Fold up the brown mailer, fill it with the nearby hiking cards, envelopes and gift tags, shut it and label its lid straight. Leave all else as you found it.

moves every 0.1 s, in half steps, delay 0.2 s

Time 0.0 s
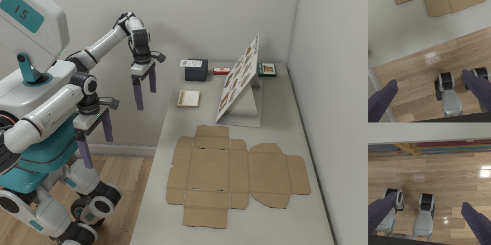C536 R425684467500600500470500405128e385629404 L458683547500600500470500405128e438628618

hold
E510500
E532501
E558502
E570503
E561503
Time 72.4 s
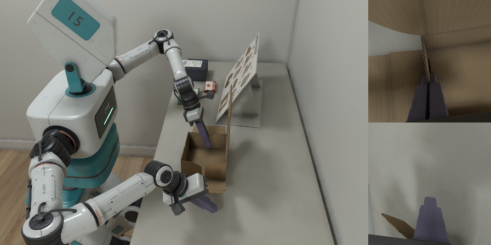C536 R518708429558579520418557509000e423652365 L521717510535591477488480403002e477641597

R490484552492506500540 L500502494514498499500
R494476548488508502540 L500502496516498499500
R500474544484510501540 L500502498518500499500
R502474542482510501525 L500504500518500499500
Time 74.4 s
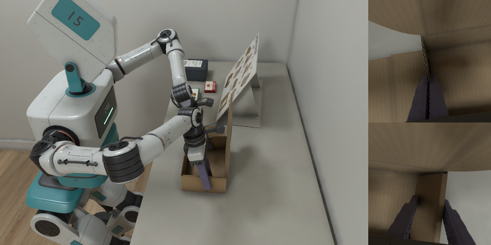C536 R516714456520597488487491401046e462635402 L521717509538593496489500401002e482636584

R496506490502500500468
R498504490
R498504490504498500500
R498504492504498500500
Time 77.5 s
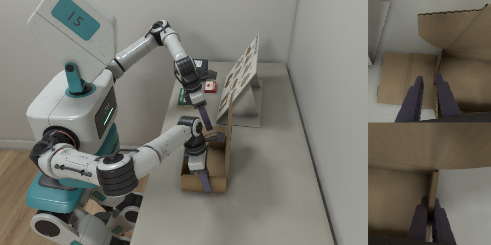C536 R516715453521598499489501401009e458638393 L522694522532594488533477409001e471631599

R500502498514500501500 L525484593458414502500
R500504498516500501500 L525488589458414502500
R500504498516500499500e479510473 L523496579460418503500e446528552
R500504498516500499500 L520520551468444501500
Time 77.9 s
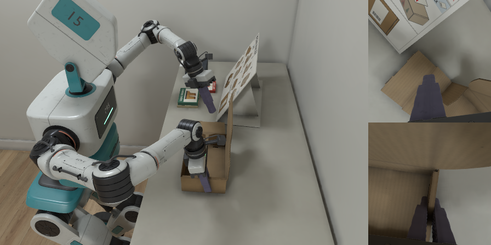C536 R516715452522597508489511401009e455641388 L527690542540589481579455459000e459639617

R500502498514500501500 L515548521476474495500
R500502498512500500500 L514570497484494491500
R500504498510502500500 L511580480488504490500
L509574476490506490500
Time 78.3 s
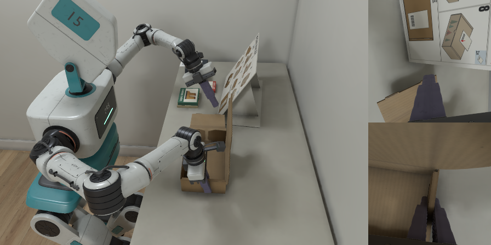C536 R516715452523596518490521403009e451643383 L531697549547585476586449490000e452646623

R500502500502500502500 L507560482490506492500
L502534490494504494500
L500512496
hold
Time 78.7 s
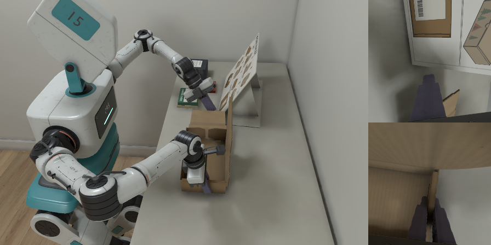C536 R516715452524595521490524403009e450644382 L532712544552579468582443491000e451652625

hold
hold
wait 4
L499498484
L497496468e520486487
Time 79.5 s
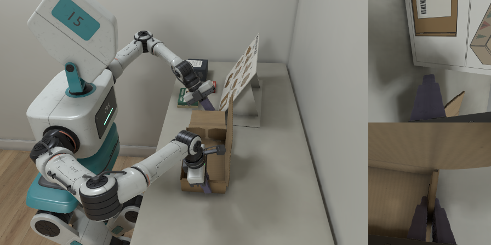C536 R516715452524595521490524403009e450644382 L532712544552579468581442491000e451652625

L495490466e521480485
L493482466
R500502504500500502500 L491484464
R500502502496500502500 L488488458500500500524
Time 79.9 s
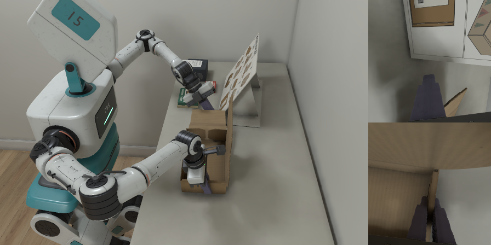C536 R516715452524595521490524403009e450644382 L531710538552579468581442491000e455649622

R500502504492500502500 L482490451502498500500
R500502506488500504500 L476490449504498500540
R500502506486502503500 L478484453508494498540
R500502506484502503500 L484476457512492496540
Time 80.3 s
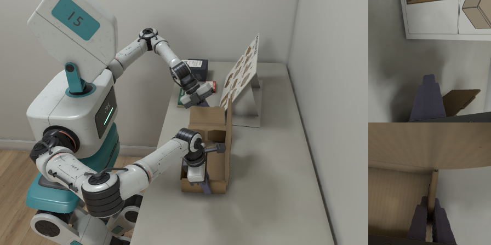C536 R516715452522597513490516402009e453642385 L527707528552580469582443491000e461645617

R500502504484500503500 L488474458516490497540
R500504502484500501500 L496474458518488497528e547446424
R500504500486500501500 L500478458524496497500
R500506500490498502500 L500484458530512495496
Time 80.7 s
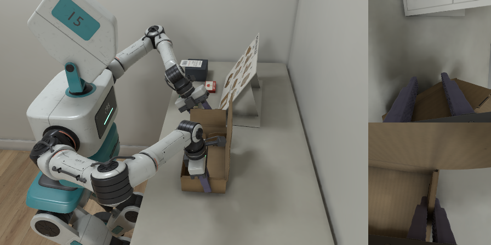C536 R516715453521598504489506401009e457639392 L525702520555581479581442490063e471636603

L497492462542538494500
L495500468552560492488
L493506474556572492500
L491510480556580496482e501480472
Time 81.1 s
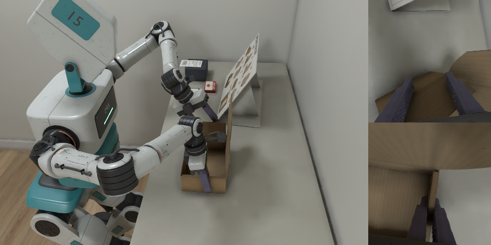C536 R516715453521598498489500401009e458638394 L524699511557582493574445461064e477628588

L491518484556584506500
L491526486553586516500
L492534490549580524500
L492542494543570532500
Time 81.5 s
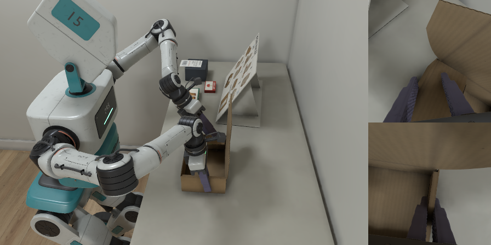C536 R516715453521598498489500401009e458638394 L523701507553584494534473410046e478626582

L494548498533548535500
L498548502525524533494
L502542508519508525500
L504530510513500514500
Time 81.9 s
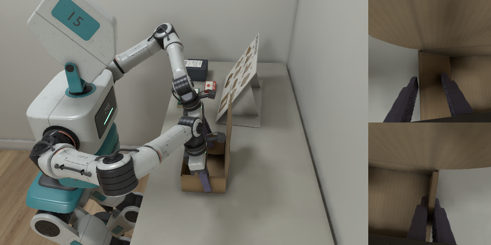C536 R516715453521598498489500401009e458638394 L522709505531595500493503400046e482630575

L502520510506498506500
L500512510502500502500
L500506512498500500467
L502502512496500500500
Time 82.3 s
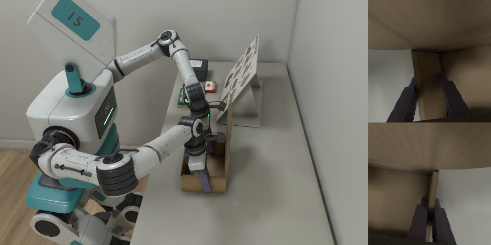C536 R516715453521598498489500401009e458638394 L522715507522597508491510401040e484633572

L502502512496500502500
L502506508498502502500
L500502504496502500500
L500500504494502502500
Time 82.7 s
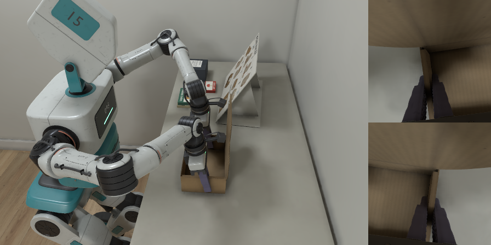C536 R516715453521598498489500401009e458638394 L522714509521598502490504401010e483634578

L502500504
hold
hold
L500506502
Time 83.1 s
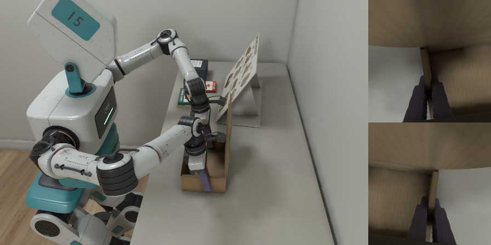C536 R516715453521598498489500401009e458638394 L522715509521598497489500401009e483635580

L500514502e500498498
L500520502
L500524502
L500524502
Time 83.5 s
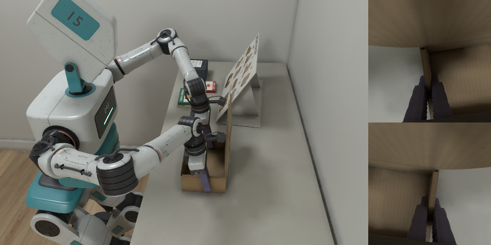C536 R516715453521598498489500401009e458638394 L522715509521598498489500401009e483634580

hold
hold
R512502494 L508510500
R522500493 L518500497500498502500
R534500489500498500500 L530498495
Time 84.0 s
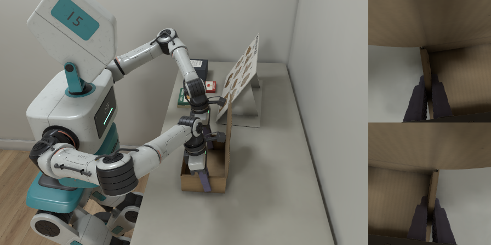C536 R516715453521598498490500401009e459638394 L522715509521598498489500401009e483634579

R538500487 L532498493500498500500
R538500487500498500500 L532498491
R538500487 L532498491500498500500
R534500489498498500500 L528498493500498500500
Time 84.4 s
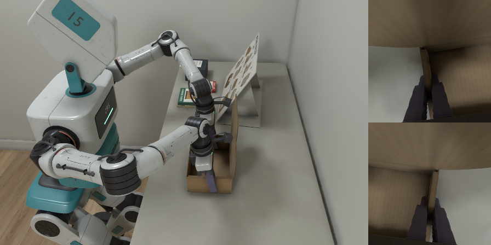C536 R523715451521598499491500400009e460640396 L529715507520598498491500400009e484636576

R528500491498498500521 L522500495500498498521
R516500493 L514498499
L506498500
hold
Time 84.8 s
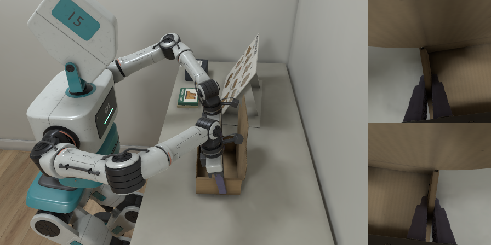C536 R529715450520598499493500400009e462641398 L533715506520598498493500400009e485637573

hold
R500500502
hold
hold
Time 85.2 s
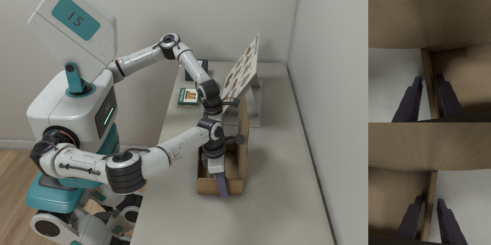C536 R529715449520598498493500400030e462641398 L533715506521598498492500400030e485637573

R500494500 L500494500
R496466500502500498500e490480496 L496466502498500502500
R494434498504500498506e482468491 L492434506496498502500
R492418492506504500500e480468489 L487414522496494502500
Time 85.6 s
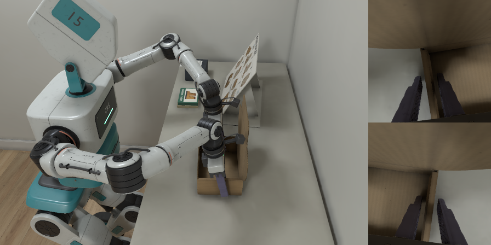C536 R529714450520598498493500400030e461639398 L533714506521598498492500400030e485635574

R493420482508512502500e480472487 L485416541496486504500
R493438462510528504500e479480481 L479442577500466508500
R496460444512544506500e477490477 L476470609502448512540
R500474434514552508500e479496477 L471486625501442516540
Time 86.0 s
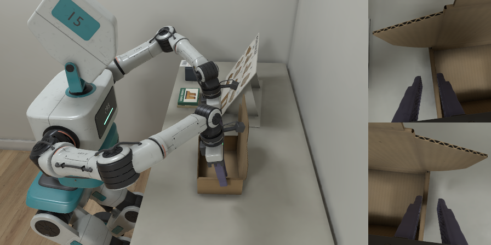C536 R527696445520598502482506402036e457633395 L530695516518598498506497400030e479628582

R500478432514554508500 L467492629499440516540
R498476434514552508500 L461496627496440514540e447506588
R498478434512552508500 L457502627492442512540e437516594
R500478432512552508500 L456506624490444510540e431530594
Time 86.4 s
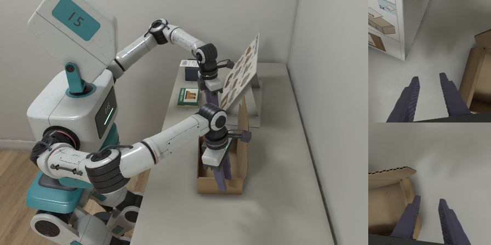C536 R527690430515599506445513418036e452632389 L523693544507600502549498413070e470629600

R500480434512552508500 L456508624490444510540e427540587
R500478434512552508500 L456508622490442510540e423544577
R500478436512550506500 L454508622492442510540
R502480442510546506500 L456508620492444510539
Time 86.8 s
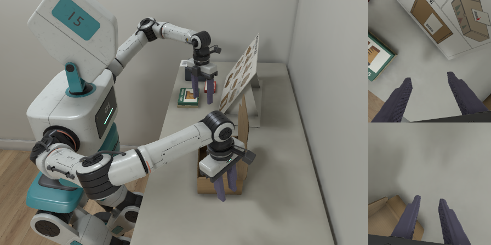C536 R527686418512599509419515443036e449632386 L514694567502600495578496437076e453637620

R500484452508538506500 L458506619490444510500
R501492474504520502500 L462506607492450508500
R500498490502506500500 L469506587494460508500
L484502551498476506500
